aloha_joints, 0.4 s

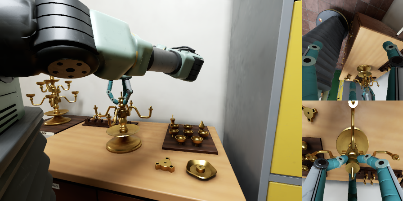R joints 62 77 -41 127 -139 144 151, 337 -393 1094, 0 0 -100, 93 36 0, 24, tips 0 -20 145, 17 10 145, -18 10 146. L joints 89 30 -64 106 -116 125 40, 429 72 1153, -14 -28 -95, 99 4 -15, 142, tips 0 82 147, 71 -41 147, -71 -41 147. Torso joints 431. Base. Camera -235 -218 1198, 86 -47 -18, -48 -87 -2
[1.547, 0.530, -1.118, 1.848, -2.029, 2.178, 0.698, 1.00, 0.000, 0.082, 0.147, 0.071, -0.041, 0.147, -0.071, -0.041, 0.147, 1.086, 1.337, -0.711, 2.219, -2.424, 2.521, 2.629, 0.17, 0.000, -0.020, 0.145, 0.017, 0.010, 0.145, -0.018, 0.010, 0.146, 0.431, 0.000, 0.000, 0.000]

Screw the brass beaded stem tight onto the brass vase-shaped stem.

[1.547, 0.529, -1.118, 1.847, -2.029, 2.178, 0.699, 1.00, 0.000, 0.082, 0.147, 0.071, -0.041, 0.147, -0.071, -0.041, 0.147, 1.142, 1.349, -0.777, 2.211, -2.389, 2.486, 2.326, 0.22, 0.000, -0.024, 0.145, 0.020, 0.012, 0.145, -0.021, 0.012, 0.145, 0.431, 0.000, 0.000, 0.000]
